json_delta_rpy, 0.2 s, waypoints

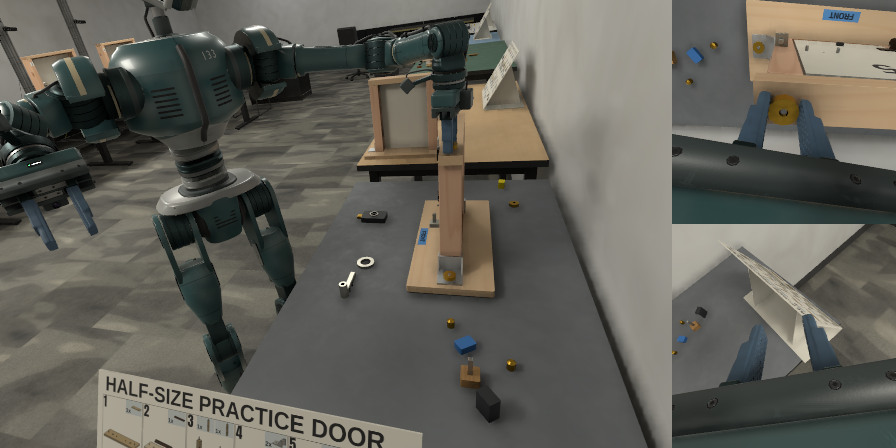R 524 -309 1167, 81 7 -58, 9 -100 0, 38. L 542 394 1081, 1 0 -100, -50 87 0, 29. Base. Camera 1123 -246 1378, -77 43 -48, 55 82 -14

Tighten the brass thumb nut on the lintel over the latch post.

{"right": {"position": {"x": 0.0, "y": 0.0, "z": -0.3}}, "left": {"position": {"x": 0.1, "y": -0.1, "z": 0.2}, "rotation": {"roll": 0.0, "pitch": 0.0, "yaw": -23.5}, "grip": 0.17}, "base": {"forward": 0.1, "left": 0.1, "turn_left": 0.0}}
